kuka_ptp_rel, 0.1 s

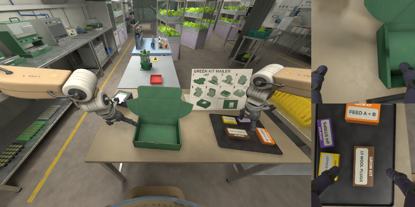R joints 101 42 -122 69 -78 2 -55, 434 -499 107, -4 -28 -96, -99 14 0, 83, tips 0 -50 146, 0 49 147. L joints 102 29 -108 111 -66 -11 -104, 422 177 129, 27 -11 -96, -9 -99 8, 126, tips 0 74 146, 0 -74 147. Torso joints 523. Base. Head 0 44. Camera 103 -1 596, 72 0 -70, 0 -100 0

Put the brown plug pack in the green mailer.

R: PTP_REL {A1 -2.33, A2 -0.53, A3 -0.12, A4 -1.28, A5 1.98, A6 -0.49, A7 -0.02}
R: GRIP(74.9)
